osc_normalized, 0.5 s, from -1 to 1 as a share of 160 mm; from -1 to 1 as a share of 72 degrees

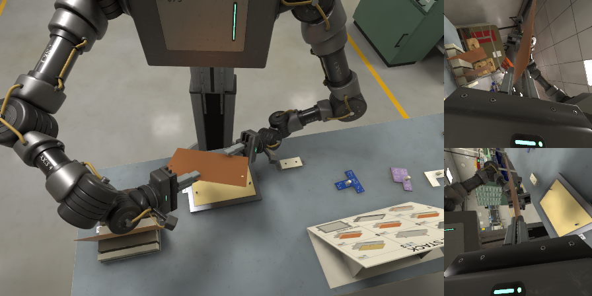R 443 -17 1106, -60 70 -39, 50 -6 -87, 1. L 339 73 1040, 58 -72 38, -50 7 87, 19. Base. Camera 711 63 1717, -51 -1 -86, -3 100 0

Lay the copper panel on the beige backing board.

[-0.003, -0.003, -0.004, -0.003, -0.002, -0.001, 0.52, 0.000, 0.000, 0.000, 0.000, 0.000, 0.000, 1.00, 0.000, 0.000, 0.000]
